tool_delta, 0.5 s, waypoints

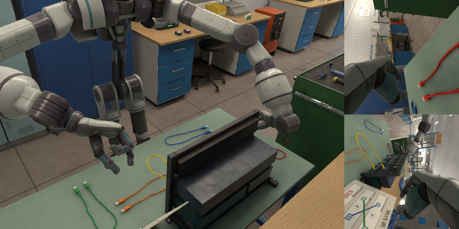R -122 584 588, 51 65 -57, 77 -5 63, 13, tips 21 34 153, 23 82 155, 9 54 92. L 428 859 1179, -77 58 28, -31 5 -95, 12, tips 22 -35 153, 23 -81 155, 9 -54 93. Base. Camera 1710, 2 57 82, 100 -4 0

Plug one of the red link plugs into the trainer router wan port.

R500500500500500500499t500500500i500500500m500500499 L536500532524503517501t500500500i500500500m499500500 B500500500
